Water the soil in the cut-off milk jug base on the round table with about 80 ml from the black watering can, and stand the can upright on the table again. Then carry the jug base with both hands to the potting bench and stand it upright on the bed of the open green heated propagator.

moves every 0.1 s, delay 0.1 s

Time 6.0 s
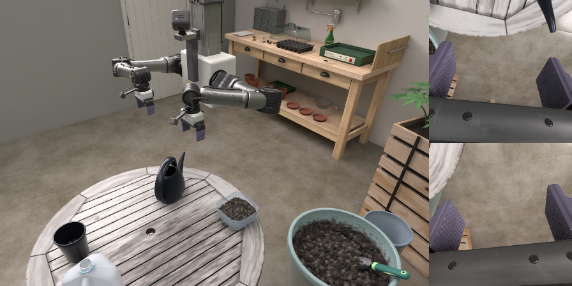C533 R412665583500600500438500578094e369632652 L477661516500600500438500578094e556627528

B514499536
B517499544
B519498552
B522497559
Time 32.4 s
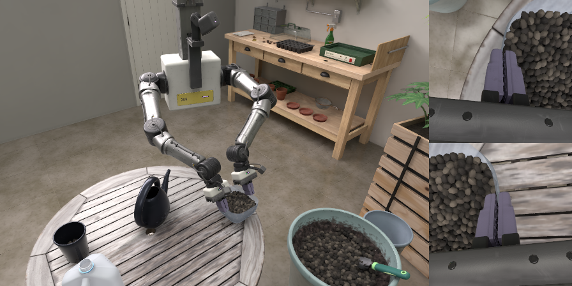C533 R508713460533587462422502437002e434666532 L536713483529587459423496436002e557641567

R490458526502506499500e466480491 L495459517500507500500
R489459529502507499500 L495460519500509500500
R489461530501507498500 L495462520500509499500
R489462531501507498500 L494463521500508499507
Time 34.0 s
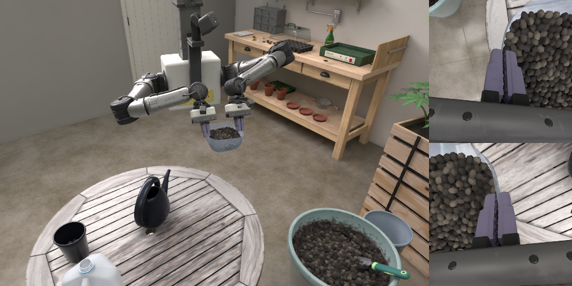C533 R491655505517587453404503471002e405637528 L526655516512587451405496471002e578599593

hold
hold
hold
B500501502
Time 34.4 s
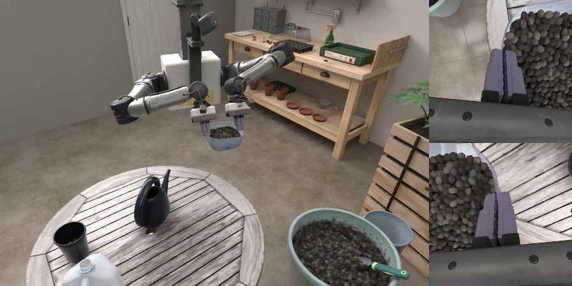C533 R491655505517587453404503471002e405637528 L526655516512587452405496471002e578598594

B499503506
B498506511
B497509515
L501500500 B497511519
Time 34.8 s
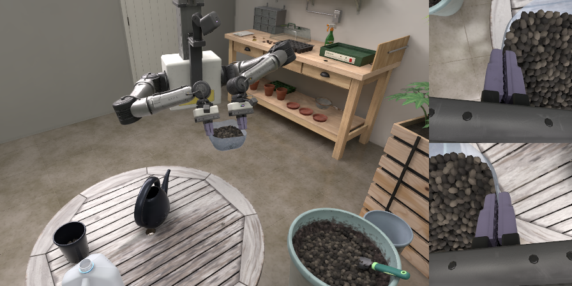C533 R496655507518587454405503469002e408637528 L530655518513587452405496468002e580598596

B496514524
B495517528
B494520532
B494523536
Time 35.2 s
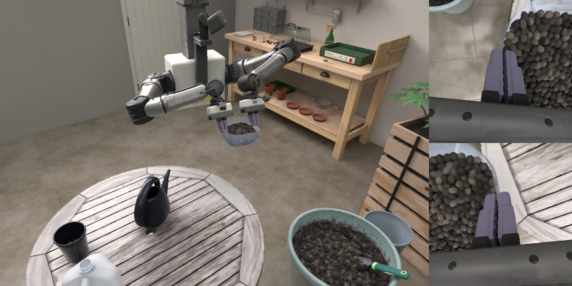C533 R512655513521587455408503462002e421637527 L545655527516587453408496461002e589598608

B494527540
B494530544
B495534547
R501499502501499498500 B496538551
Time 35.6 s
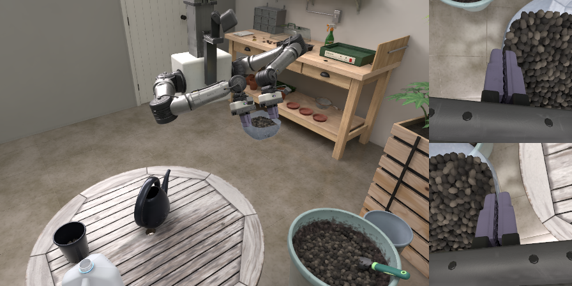C533 R539655526526587458413503451002e445637529 L570655544522587455413496450002e602598629

B496542554
B497546557
B500550560
B502553562
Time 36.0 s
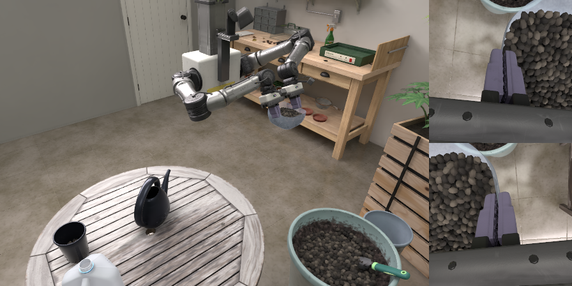C533 R575655548533587463422503437002e481637535 L603655571529587460423497437002e620598659

B504557565
B508560567
B512563569
B515565571
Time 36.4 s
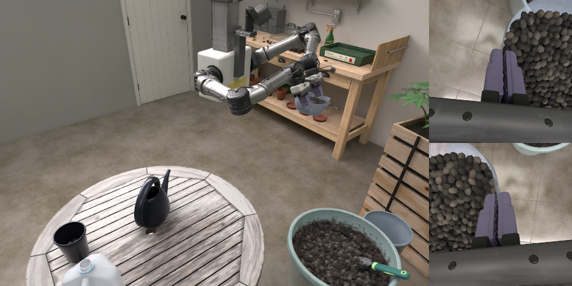C533 R618655580540587470436503423002e527637549 L641655608537587466437496423002e639598697

B519567573
R500499502501499499500 B524568574
B528568575
B532568576
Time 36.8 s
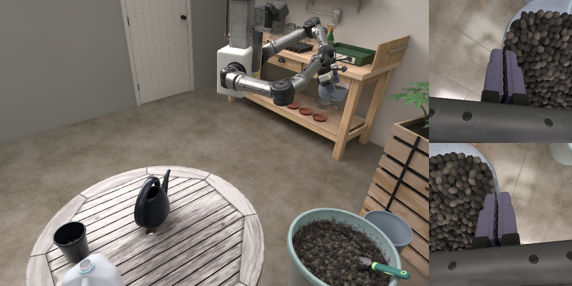C533 R663655622546587480455503411002e580637572 L679655655543587475455496411002e658598741

R500498501 B537567576
B541565576
B544562576
B547558576
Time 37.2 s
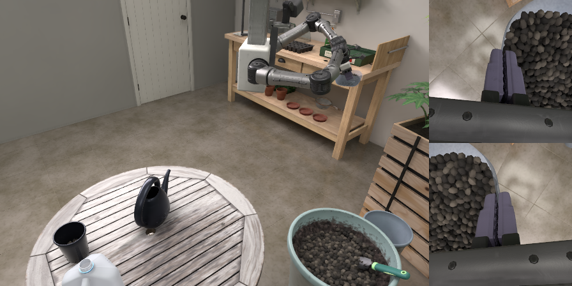C533 R705655671549587491476503403002e635637604 L714655707548586485477496403002e672598786

B550555575
B552552575
B553547573
B553542572
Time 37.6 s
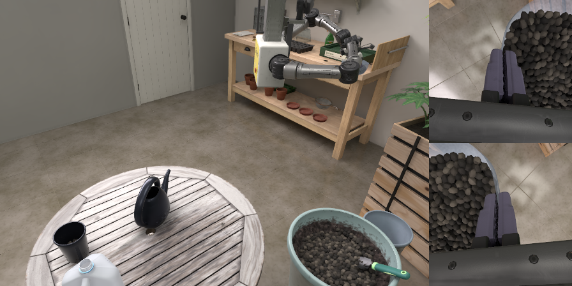C533 R739655722550587502499503400002e685637641 L740655758550586496499496400002e681598827

B553538571
B553533569
B552528567
R499498499501499499500 B550525564
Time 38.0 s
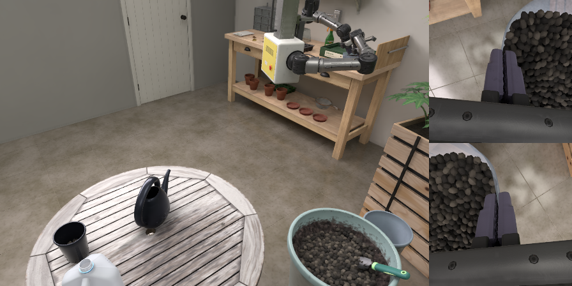C533 R763655769548587512520503402002e727637680 L756655804550587507520496402002e683598860

B547521562
B545516559
B542513556
B539511553
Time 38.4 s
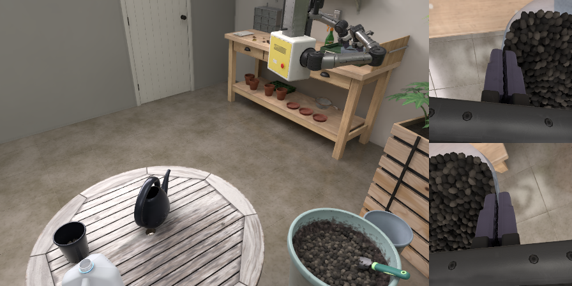C533 R776655808546586521537503407002e758637715 L762655841548586516537496407002e681598885

B535508550
B532506546
B529504542
R499499499 B525503539
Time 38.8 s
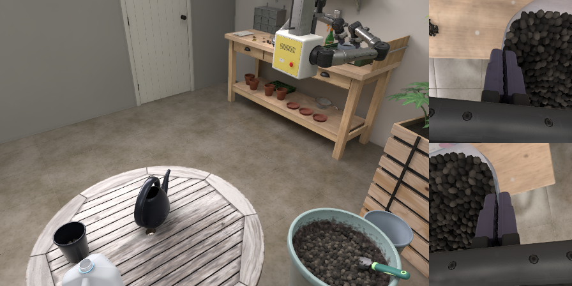C533 R782655837542586527550503414002e777637744 L763655868545586523550496414002e676598900

B522502535
L499501500500500501500 B519501531
B516501527
B513500523
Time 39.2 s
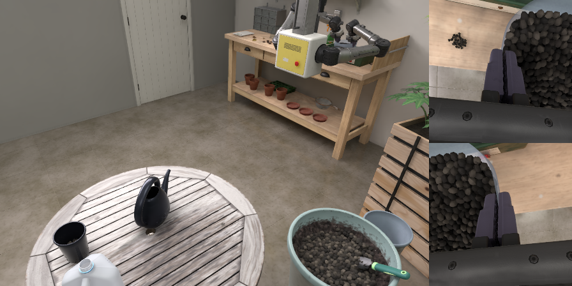C533 R782655855539586531559503419002e788637764 L761655885542586527559496419002e671598908

L500500500 B511499518
B508500514
B505500509
B503500505
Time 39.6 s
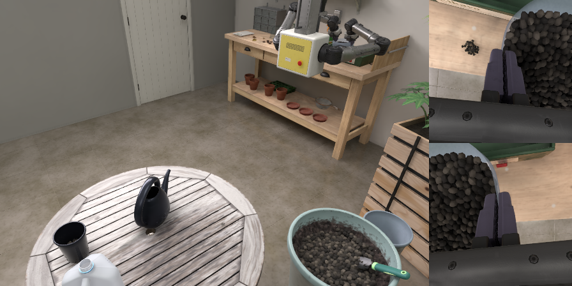C533 R782655864537586533563503422002e793637775 L759655892541586529563497422002e667598911

hold
hold
hold
R504498506 L504500506
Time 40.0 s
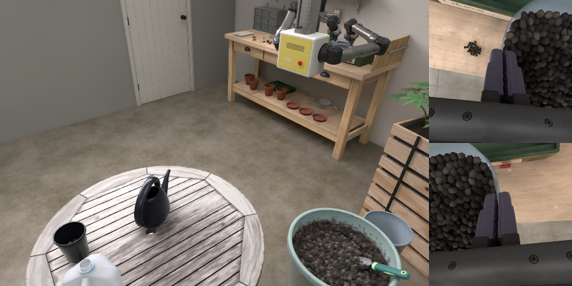C533 R782655865537587534563503423002e794637776 L759655893541586530563497423002e667598912

R508498514 L509500513
R514499524 L515501523
R519499531 L520501531
R523500537502500500500 L525502537500501500500e511513502
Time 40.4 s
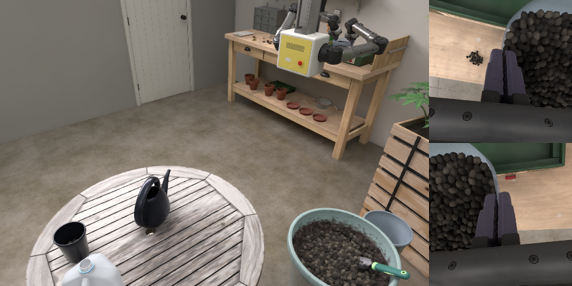C533 R787655872537587533563503423002e793637780 L763655900541587529563497423002e668600913

R524500540 L527502541e514514500
R525502541502501500500 L527504542500501500500e516517500
R524504539 L526506541500501500500e518520499
R523507537501501500500 L525509538500502500500e520522498
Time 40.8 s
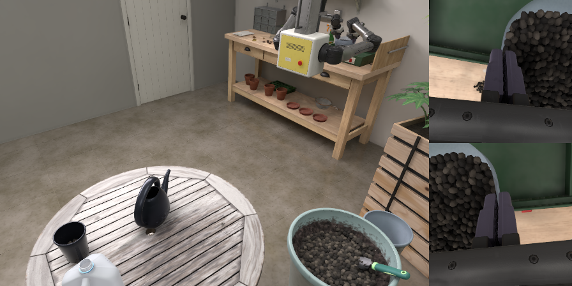C533 R797657888538587533561503421002e787637793 L775656917541587528562496421002e674607913

R521510534501502500500 L524512536500502500500e521523496
R517514529 L521516530500502500500
R514518523502501499500 L516520524501502500500
R509521515 L511523516
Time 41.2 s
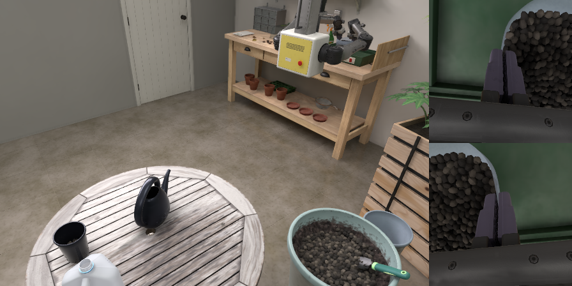C533 R806663902539587531559503419002e778638807 L784662931542587526559496419002e682617912

R505522508 L506524508
R502519504 L503521504
R500515502 L501517502
R500510501 L500511501
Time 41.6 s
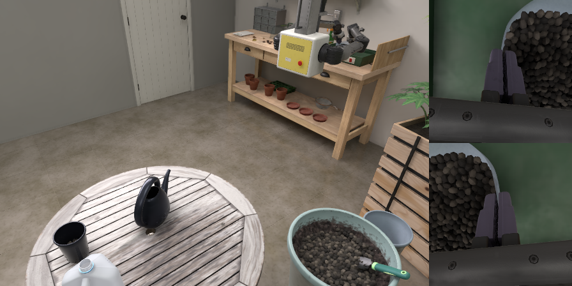C533 R808672905540586531558503419002e775643811 L787672934543586527558496419002e686624912

R500507501500499501524 L500508500500500500524
R500503501
L501501500500500500500
L501499500
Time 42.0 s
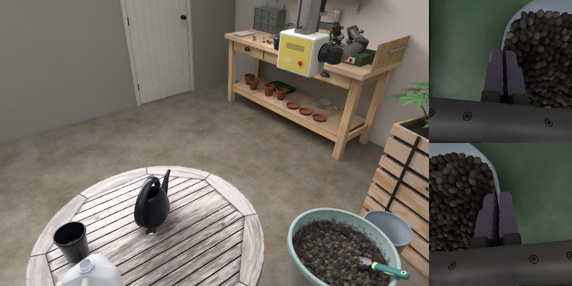C533 R807675905539587531558503419008e774645811 L786675935543586527558496419002e686626912

hold
hold
hold
hold
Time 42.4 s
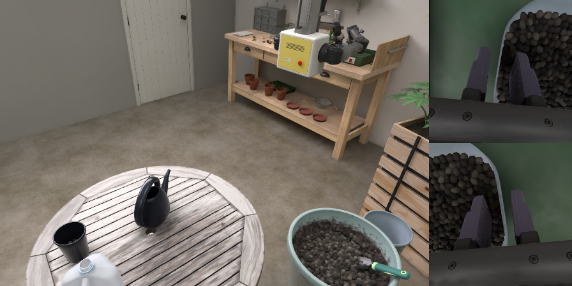C533 R808675905539587531559503419026e774645811 L787675935543586527558496419026e686626912

hold
hold
R500493499 L500492500
R500483499 L500483500e500489497
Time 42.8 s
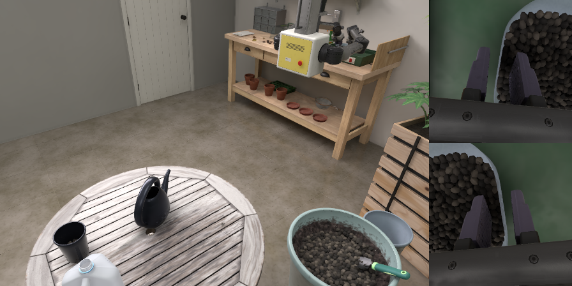C533 R808674905539587531559503419026e774645811 L787674935543586527558497419026e686626912

R499470500e499480501 L499470500e499483496
R497462499 L497462498e496480497
R490459493 L490459492e488477501
R482463487 L482463486e480474504
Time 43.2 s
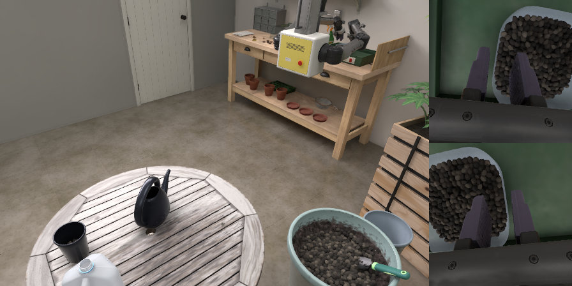C533 R807661905539587532559503419026e774637811 L786661934543586527558496419026e685620911

R477470483 L477471484
R477477483 L477477484
R483484487 L482484488
R489491492 L489490492
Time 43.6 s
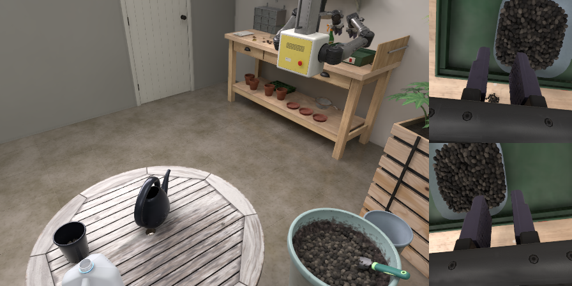C533 R797649898539586532559503419026e778631805 L776649927543586527558497419026e676610913

R495496497 L495496496
hold
R500500500
hold
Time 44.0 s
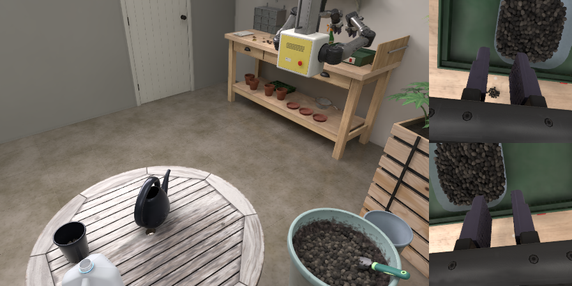C533 R796647897539587532559503419026e779630804 L774647926543586527558497419026e673608914

hold
hold
hold
hold
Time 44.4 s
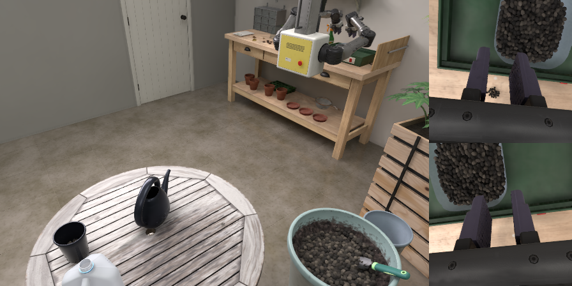C533 R795647897539587531559503419026e779630804 L774647926543586527558497419026e673608914

hold
hold
hold
hold
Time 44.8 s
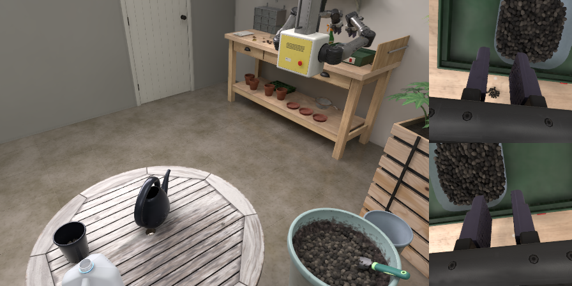C533 R795647897539587531559503419026e779630804 L774647926543586527558497419026e673608914

hold
hold
hold
hold
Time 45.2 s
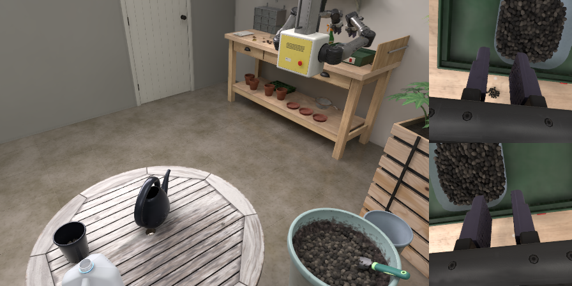C533 R795647897539587531559503419026e779630804 L774647926543586527558497419026e673608914

hold
hold
hold
hold
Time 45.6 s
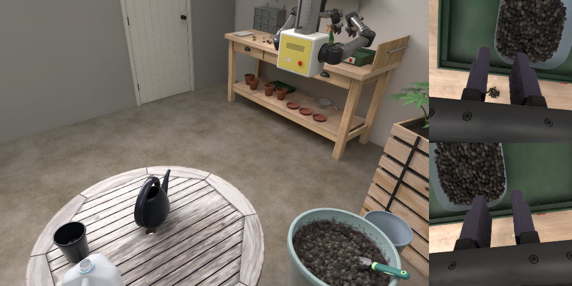C533 R795647897539587531559503419026e779630804 L774647926543586527558497419026e673608914

done
